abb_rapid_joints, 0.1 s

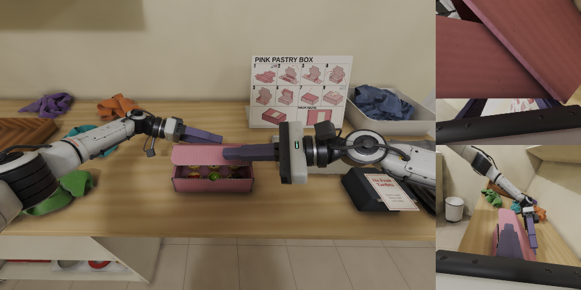R joints 69 60 -81 117 -53 23 -70, 453 -23 192, 24 92 -31, 95 -16 25, 0. L joints 70 22 -83 41 -26 67 -44, 605 13 93, 0 -95 -31, 58 25 -77, 87. Torso joints 371. Base. Camera 153 0 505, 73 1 -69, 1 -100 0
T_ROB_R: MoveAbsJ [69.0,60.2,-81.3,117.3,-52.7,23.1,-69.8], vmax, fine, tool0;
T_ROB_R: g_MoveTo 0.0;
T_ROB_L: MoveAbsJ [69.5,21.7,-83.1,41.0,-25.9,67.4,-44.3], vmax, fine, tool0;
T_ROB_L: g_MoveTo 86.7;
Set_torso [370.9];
Set_base [0.0,0.0,0.0];

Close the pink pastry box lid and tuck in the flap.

T_ROB_R: MoveAbsJ [68.7,60.0,-81.1,116.9,-52.3,23.5,-70.1], vmax, fine, tool0;
T_ROB_L: MoveAbsJ [69.6,21.7,-83.1,41.1,-25.9,67.4,-44.3], vmax, fine, tool0;
T_ROB_L: g_MoveTo 86.6;
